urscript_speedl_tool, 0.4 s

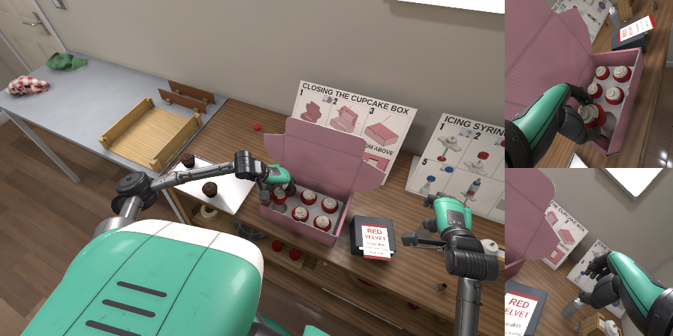R 416 674 343, 14 90 41, 29 -44 85, 34, tips 15 23 125, 21 71 125, 4 71 125, -12 72 122, -28 74 110. L 38 786 492, 0 100 0, -93 0 -37, 50, tips 15 -14 124, 24 -79 125, 7 -79 125, -10 -42 59, -22 -40 54. Base. Camera 913, -5 79 61, 100 7 0

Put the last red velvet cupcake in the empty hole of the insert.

speedl(in_tool([0.000, 0.000, 0.000, 0.00, 0.00, 0.00]), a=5) # right
rq_move(165) # right
set_thumb([0.000, 0.000, 0.000]) # right
set_index([0.000, 0.000, 0.000]) # right
set_middle([0.000, 0.000, 0.000]) # right
set_ring([0.000, 0.000, 0.000]) # right
set_little([0.000, 0.000, 0.000]) # right
speedl(in_tool([-0.005, -0.007, 0.115, 0.00, 0.00, 0.00]), a=5) # left
rq_move(163) # left
set_thumb([0.000, 0.000, 0.000]) # left
set_index([0.000, 0.000, 0.000]) # left
set_middle([0.000, 0.000, 0.000]) # left
set_ring([0.000, 0.000, 0.000]) # left
set_little([0.000, 0.000, 0.000]) # left
set_base([0.000, 0.000, 0.000])
